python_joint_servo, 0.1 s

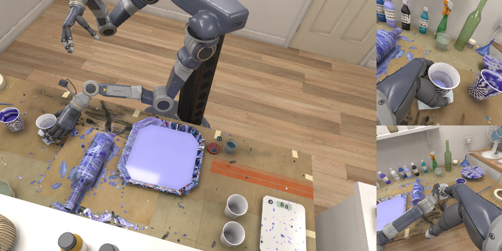R joints 28 50 -27 112 67 -98 46, 449 -59 1066, -17 68 -72, 97 26 1, 96, tips 15 -12 123, 21 106 124, 4 106 125, -13 107 122, -28 104 102. L joints -9 32 -18 68 -38 -55 121, 695 89 829, 72 -34 -60, -44 -90 -2, 70, tips 15 -4 125, 21 -90 126, 4 -89 126, -13 -90 122, -27 -89 109. Torso joints 520. Camera 625 857 1784, -38 -44 -81, -84 52 12
right.servo_j([0.488, 0.875, -0.471, 1.955, 1.162, -1.703, 0.799])
right.gripper.move(0.096)
right.move_thumb(0.015, -0.012, 0.123)
right.move_index(0.021, 0.106, 0.124)
right.move_middle(0.004, 0.106, 0.125)
right.move_ring(-0.013, 0.107, 0.122)
right.move_little(-0.028, 0.104, 0.102)
left.servo_j([-0.156, 0.559, -0.315, 1.186, -0.662, -0.967, 2.104])
left.gripper.move(0.070)
left.move_thumb(0.015, -0.004, 0.125)
left.move_index(0.021, -0.090, 0.126)
left.move_middle(0.004, -0.089, 0.126)
left.move_ring(-0.013, -0.090, 0.122)
left.move_little(-0.027, -0.089, 0.109)
torso.move(0.520)

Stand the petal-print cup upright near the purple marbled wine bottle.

left.gripper.move(0.073)
left.move_thumb(0.015, -0.002, 0.125)
left.move_index(0.021, -0.091, 0.126)
left.move_middle(0.004, -0.091, 0.126)
left.move_ring(-0.012, -0.091, 0.122)
left.move_little(-0.027, -0.092, 0.108)
